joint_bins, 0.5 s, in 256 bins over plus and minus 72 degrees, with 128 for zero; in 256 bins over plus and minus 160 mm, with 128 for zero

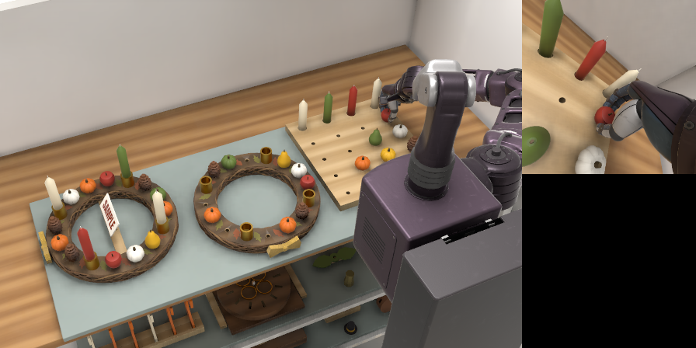R joints 81 57 -102 89 -129 47 -118, 578 -302 920, 0 0 -100, 99 -17 0, 26, tips 13 20 104, 20 59 105, 5 59 105, -8 34 52, -18 33 48. Torso joints 715. Base. Camera -514 516 2074, 64 -27 -72, -40 -92 -1

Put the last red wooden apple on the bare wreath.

138 132 131 137 138 138 120 36 128 126 129 128 129 128 128 128 128 128 128 125 128 128 126 128 128 128 128
